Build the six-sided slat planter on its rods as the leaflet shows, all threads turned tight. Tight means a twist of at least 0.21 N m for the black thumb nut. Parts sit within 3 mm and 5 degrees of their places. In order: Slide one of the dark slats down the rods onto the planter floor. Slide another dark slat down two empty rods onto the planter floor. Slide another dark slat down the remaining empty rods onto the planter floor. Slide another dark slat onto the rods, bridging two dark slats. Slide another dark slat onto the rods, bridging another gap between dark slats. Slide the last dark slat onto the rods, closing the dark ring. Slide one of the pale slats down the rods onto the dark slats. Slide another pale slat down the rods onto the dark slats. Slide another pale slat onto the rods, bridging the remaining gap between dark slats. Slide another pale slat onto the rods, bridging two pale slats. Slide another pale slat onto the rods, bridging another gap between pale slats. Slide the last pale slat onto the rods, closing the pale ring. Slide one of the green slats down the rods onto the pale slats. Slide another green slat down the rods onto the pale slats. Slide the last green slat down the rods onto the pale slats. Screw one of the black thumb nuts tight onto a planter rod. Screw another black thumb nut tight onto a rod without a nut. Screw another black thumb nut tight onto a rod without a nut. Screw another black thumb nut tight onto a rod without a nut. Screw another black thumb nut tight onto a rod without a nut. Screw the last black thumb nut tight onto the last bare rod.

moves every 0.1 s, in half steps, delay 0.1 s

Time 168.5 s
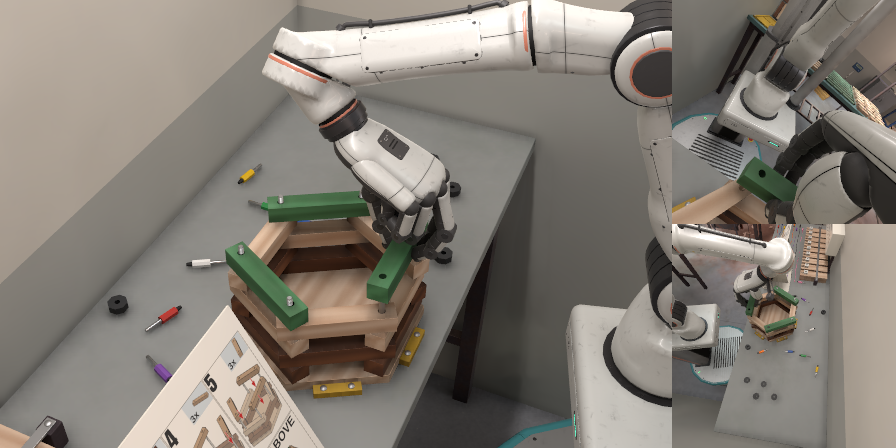C541 R526697462503600495591496460023t521544676i533589678m509589678r486561579l469560572e592619454

R501508502
R503510501
R503510501
R502510499
R502510499501500502500
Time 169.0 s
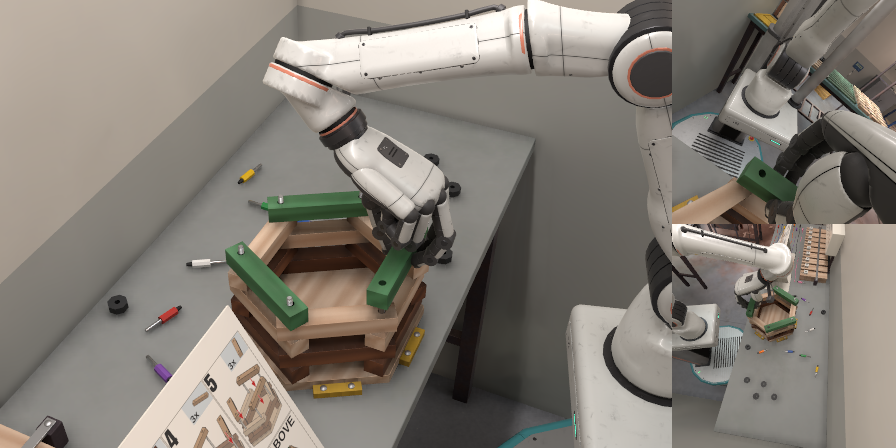C541 R526700462503600495591495460023t521544676i533589678m509589678r486561579l469560572e591619454

R504510499503500503500
R504508499503498503500
R504508499503498503500
R502510499
R502510499501500502500
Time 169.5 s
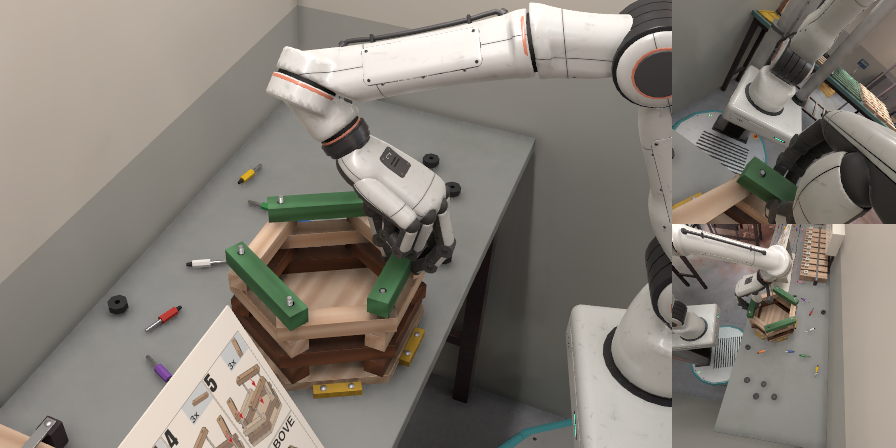C541 R526703462501600498592498460023t521544676i533589678m509589678r486561579l469560572e592619453

R502508499501502502500
R502508499
R502504499501500502500
hold
hold
